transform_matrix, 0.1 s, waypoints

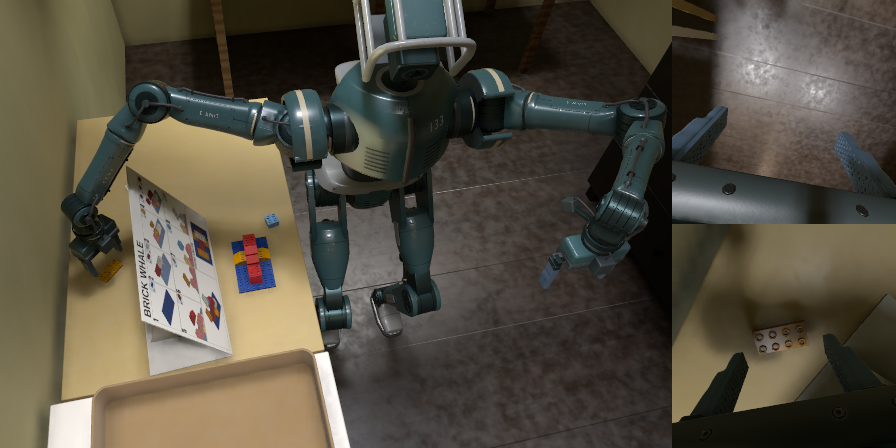R 54 -724 53, 0 0 -100, -75 66 0, 78. L 477 246 351, 0 0 -100, 0 100 0, 110. Base. Camera 929 -372 1292, -57 16 -81, 22 98 4
right matrix: -0.659 -0.752 -0.005 0.054 -0.752 0.659 -0.002 -0.724 0.005 0.002 -1.000 0.053; gripper: 0.078
left matrix: -1.000 0.000 0.000 0.477 0.000 1.000 0.000 0.246 0.000 0.000 -1.000 0.351; gripper: 0.110
base: 0.000 0.000 0.000

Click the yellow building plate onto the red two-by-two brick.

right matrix: -0.680 -0.734 -0.004 0.058 -0.734 0.680 -0.002 -0.727 0.004 0.001 -1.000 0.020
base: 0.000 -0.001 0.001
